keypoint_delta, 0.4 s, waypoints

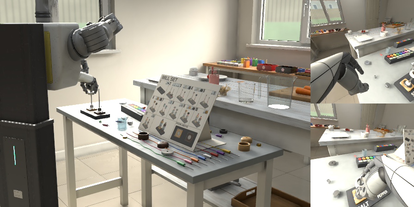R -374 399 2138, 5 88 48, 99 0 -12, 19, tips 15 26 134, 17 74 135, 7 49 68, -11 46 60. L -464 330 2366, 22 88 -43, -89 0 -45, 18, tips 15 -27 135, 16 -75 136, 7 -47 80, -11 -43 71. Base. Camera 529, 0 22 98, 100 0 0

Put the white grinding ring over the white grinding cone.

R500559499515500498486500501t502517496i502484496m500500500r500499501 L500500500503500502495500498t500500500i500500500m500500500r500500500 B500500500
